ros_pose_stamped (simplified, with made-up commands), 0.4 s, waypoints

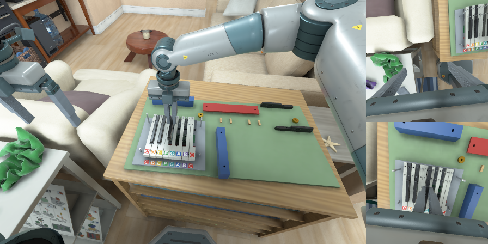R 536 90 103, -2 -1 -100, 0 -100 1, 10. L 395 400 236, 0 0 -100, 0 -100 0, 128. Base. Camera 132 11 586, 64 6 -77, 9 -100 0
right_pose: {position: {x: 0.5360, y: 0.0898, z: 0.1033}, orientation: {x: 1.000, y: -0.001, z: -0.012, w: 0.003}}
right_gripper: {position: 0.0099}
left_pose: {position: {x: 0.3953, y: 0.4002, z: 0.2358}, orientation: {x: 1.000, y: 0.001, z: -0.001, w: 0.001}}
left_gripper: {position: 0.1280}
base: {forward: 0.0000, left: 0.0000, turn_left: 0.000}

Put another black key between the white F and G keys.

right_pose: {position: {x: 0.5359, y: 0.0921, z: 0.0955}, orientation: {x: 1.000, y: -0.001, z: -0.011, w: 0.001}}
right_gripper: {position: 0.0000}
left_pose: {position: {x: 0.3953, y: 0.4000, z: 0.2359}, orientation: {x: 1.000, y: 0.000, z: -0.001, w: 0.000}}
